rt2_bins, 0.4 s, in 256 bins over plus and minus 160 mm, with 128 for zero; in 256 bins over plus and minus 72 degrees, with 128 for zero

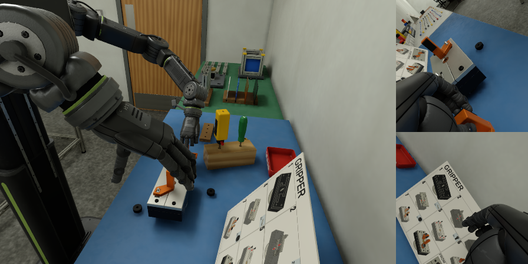R 555 -362 348, 0 0 -100, 97 26 0, 81, tips 13 -10 103, 18 89 104, 3 90 105, -11 90 102, -24 88 86. L 511 70 92, 0 0 -100, 0 100 0, 11, tips 13 -27 104, 20 -51 105, 5 -50 105, -9 -35 47, -18 -35 43. Base. Camera 653 -596 570, -13 85 -51, 99 16 3

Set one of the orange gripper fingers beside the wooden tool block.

0 128 128 128 128 128 128 0 128 128 128 128 128 128 128 128 128 128 128 128 128 128 128 128 131 109 128 128 128 216 127 144 133 129 121 130 129 120 131 128 128 128 128 128 128 128 128 128
